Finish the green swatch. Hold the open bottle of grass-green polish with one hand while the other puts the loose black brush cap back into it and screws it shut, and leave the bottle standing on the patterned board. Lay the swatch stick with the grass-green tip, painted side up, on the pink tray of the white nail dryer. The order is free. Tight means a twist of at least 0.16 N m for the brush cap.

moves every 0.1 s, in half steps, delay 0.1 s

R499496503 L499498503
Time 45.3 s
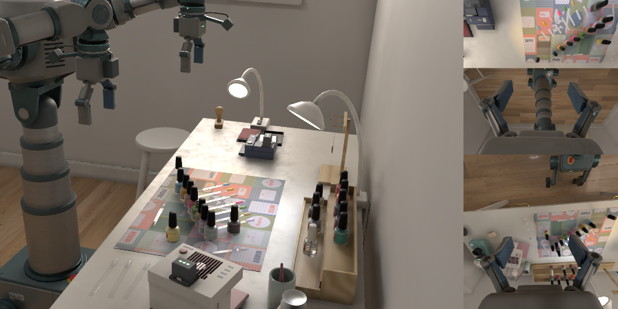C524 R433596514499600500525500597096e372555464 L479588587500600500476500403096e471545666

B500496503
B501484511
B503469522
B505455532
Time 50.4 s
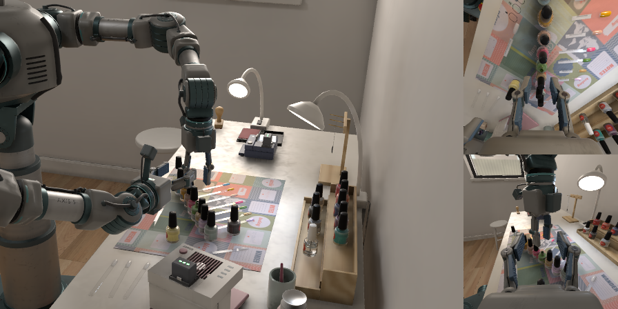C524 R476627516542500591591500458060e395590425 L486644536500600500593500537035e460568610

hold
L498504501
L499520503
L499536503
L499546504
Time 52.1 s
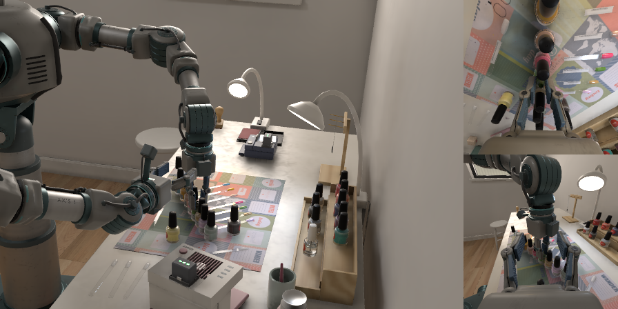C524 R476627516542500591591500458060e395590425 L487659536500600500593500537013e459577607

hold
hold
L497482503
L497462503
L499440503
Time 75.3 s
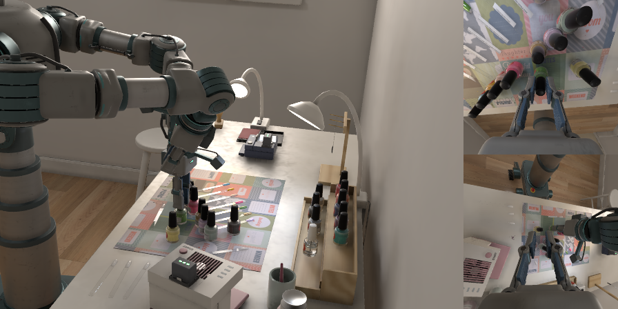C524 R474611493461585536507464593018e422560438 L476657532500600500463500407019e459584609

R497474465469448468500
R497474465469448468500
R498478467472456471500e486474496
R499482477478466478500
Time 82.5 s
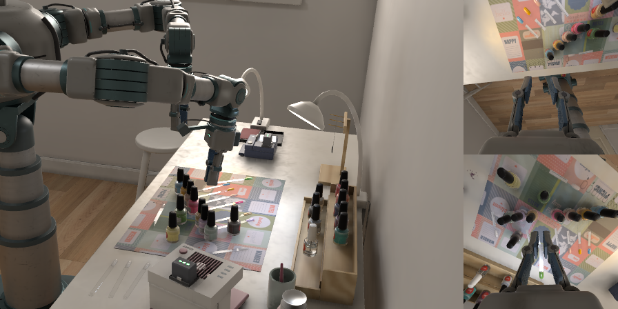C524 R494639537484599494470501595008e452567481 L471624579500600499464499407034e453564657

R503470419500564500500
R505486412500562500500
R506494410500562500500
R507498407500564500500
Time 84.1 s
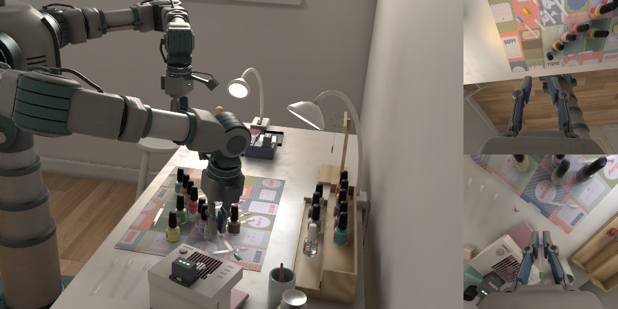C524 R499641483492598516589500546008e431566444 L471624579500600500464500407034e453564657

hold
R499496504
R498496507
R497496505
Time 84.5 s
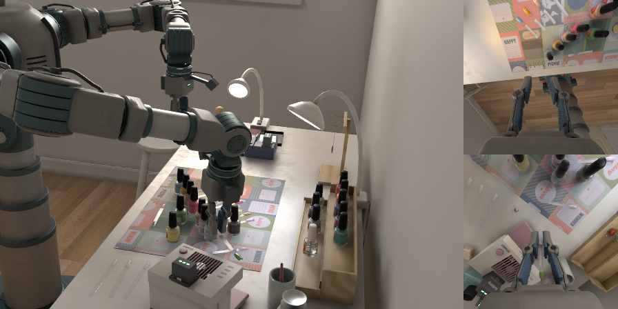C524 R499641484492598515589500546008e431566445 L471624579500600500464500407034e453564657

hold
hold
R498520501
R500544500
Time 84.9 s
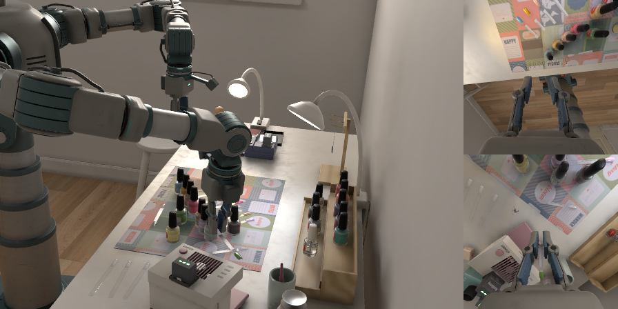C524 R499641484492598515589500546008e431566445 L471624579500600500464500407034e453564657

R503566495
R505574490500504500500e517532520
R503554489499528498500e509522510
R502524487499554498500
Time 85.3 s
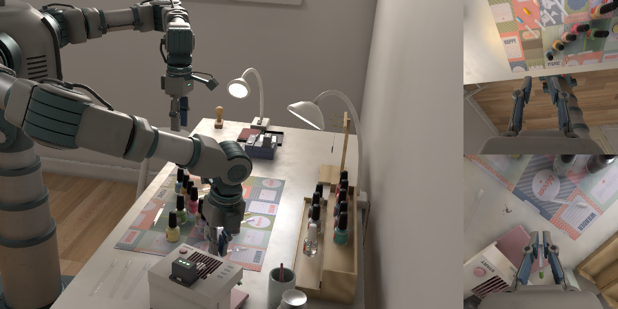C524 R501657482493598516592500538008e433573447 L471624579500600500464500407034e453564657

R498510482499568498500
R501506479499570498500
R503506478499568498500
R502506480500564500500
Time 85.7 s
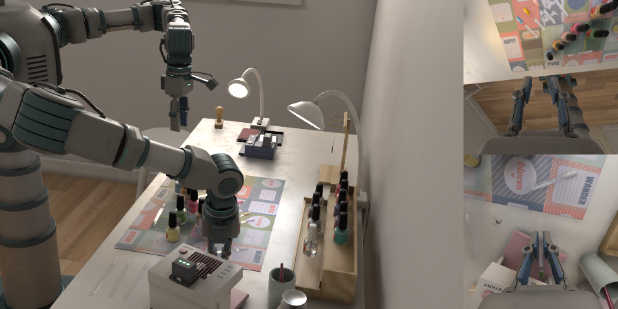C524 R501660478501599517600500494008e430573444 L471624579500600500464500407034e453564657

R499508485500550500500
R499508490500532500500
R497508497500516500500
R498506501
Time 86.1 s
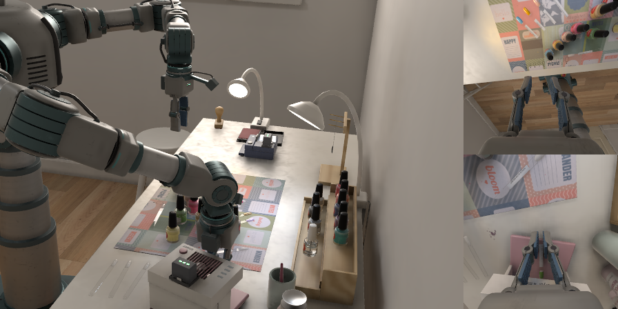C524 R502662474506599516593501463008e428574442 L471624579500600500464500407034e453564657

R498502501
hold
hold
hold
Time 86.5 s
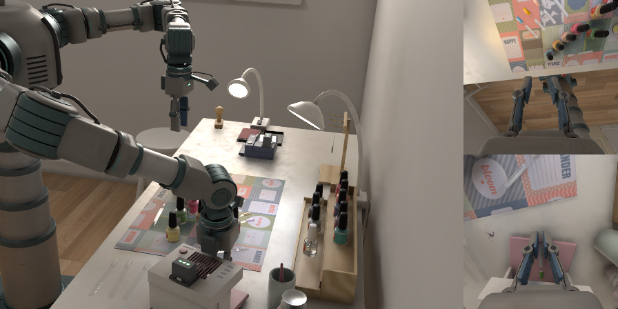C524 R502663474506598516592500462008e428574442 L471624579500600500464500407034e453564657

R497496503499500498516
hold
hold
hold
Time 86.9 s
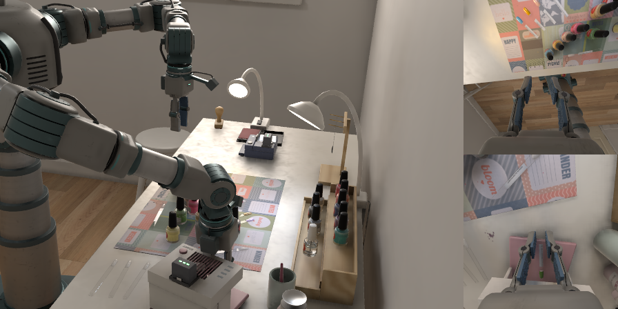C524 R502663474507598516592499462024e428574442 L471624579500600500464500407034e453564657

R498498501
hold
R499488503
R500472506
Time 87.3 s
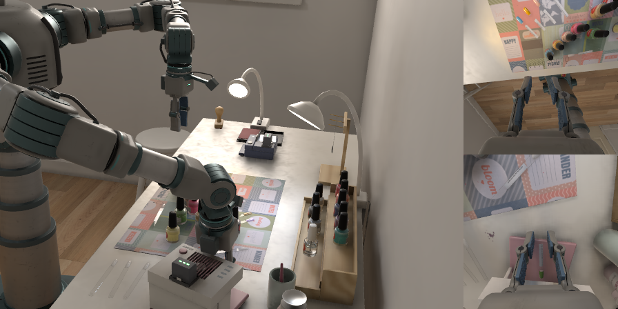C524 R502663474507598516592500462024e428574442 L471624579500600500464500407034e453564657

R503452510500500500526e508478506
R506438513
R507426515
R507412516
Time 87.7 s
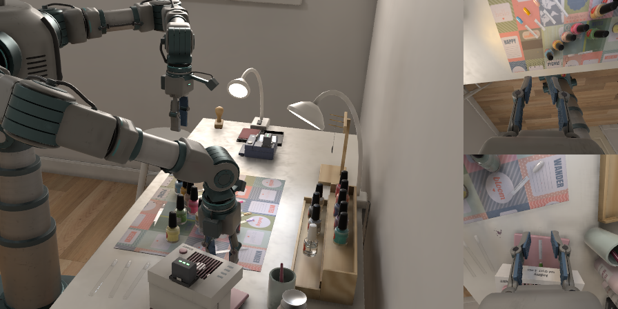C524 R503653476507598516592500462046e428569442 L471624579500600500464500407034e453564657

R507406516
R507408516
R505422515
R504444511e508474512
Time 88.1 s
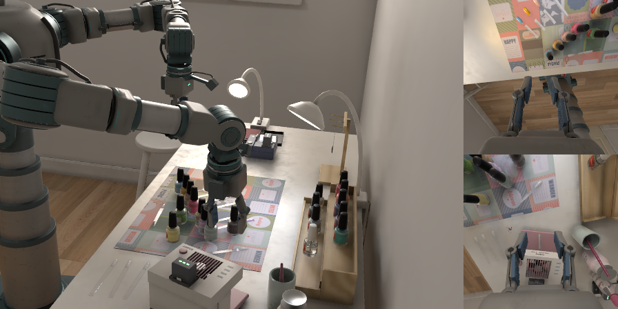C524 R505632479507598516592500462050e427560442 L471624579500600500464500407034e453564657

R502466508e510486511
Re507494508
hold
hold
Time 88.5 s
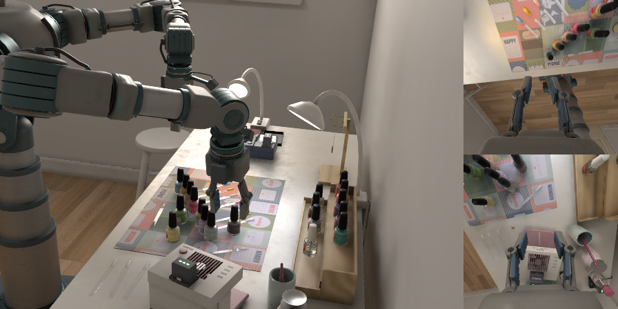C524 R505629480507599516592500462050e427558442 L471624579500600500464500407034e453564657

hold
hold
hold
hold
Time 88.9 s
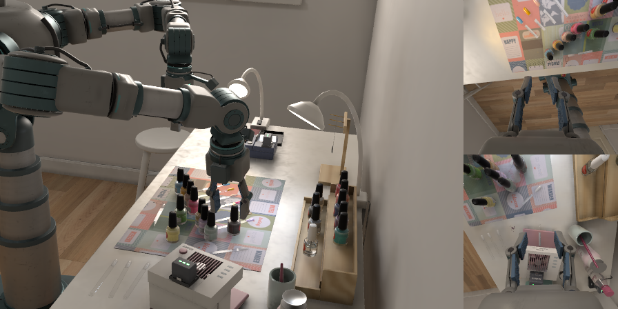C524 R505629480507599516593500462050e427558443 L471624579500600500464500407034e453564657

hold
hold
hold
hold
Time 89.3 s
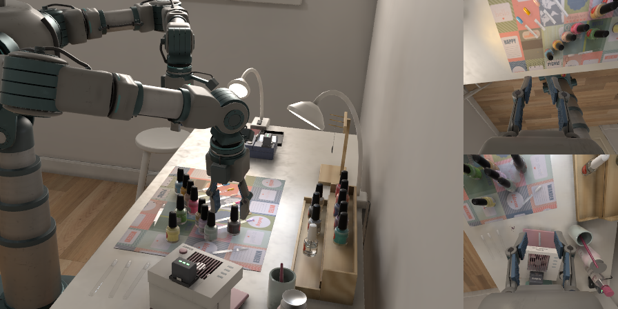C524 R505629480507599516593500462050e427558443 L471624579500600500464500407034e453564657

hold
hold
hold
hold
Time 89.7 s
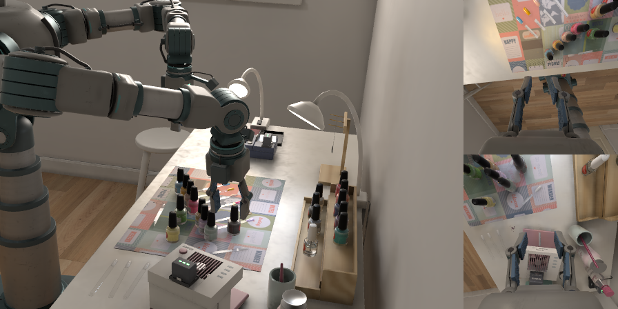C524 R505629480507599516593500462050e427558443 L471624579500600500464500407034e453564657

hold
hold
hold
hold
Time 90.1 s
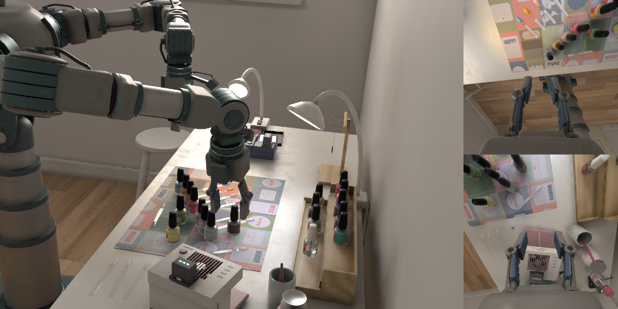C524 R505629480507599516593500462050e427558443 L471624579500600500464500407034e453564657

done
